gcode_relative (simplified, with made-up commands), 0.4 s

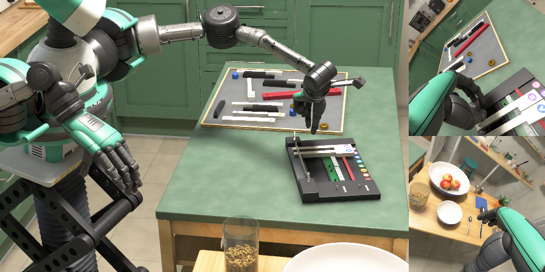R 403 -332 269, 1 0 -100, 100 1 1, 96, tips 15 -12 123, 21 106 124, 4 106 125, -13 107 122, -28 104 102. L 570 356 88, -6 0 -100, 48 -88 -3, 20, tips 15 -29 125, 24 -64 125, 6 -64 125, -10 -40 66, -21 -39 59. Base. Camera 1086 -1215 915, -42 78 -46, 89 45 -4

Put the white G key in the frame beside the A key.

T2 G91 G1 X-43.9 Y99.1 Z1.8 A-0.1 B-1.1 C-3.5 S20.2
